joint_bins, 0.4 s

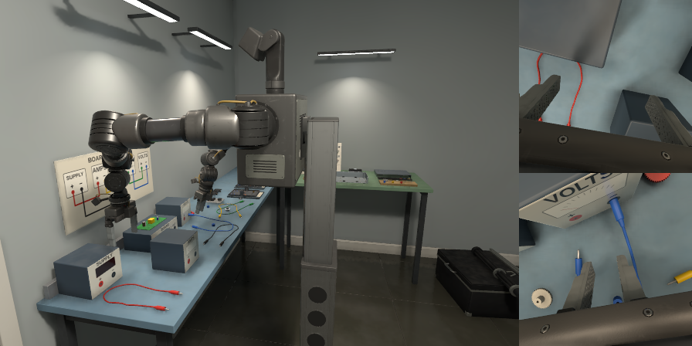R joints 75 50 -114 97 -43 -27 137, 522 -378 79, 31 -3 -95, -11 -99 0, 30. L joints 90 12 -118 76 -62 6 156, 575 146 162, 0 0 -100, 0 -100 0, 110. Torso joints 880. Base. Camera -152 1040 630, 23 -95 -22, -97 -24 -1

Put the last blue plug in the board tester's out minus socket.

124 109 129 136 115 108 170 69 129 128 129 131 127 127 130 255 128 128 128 128
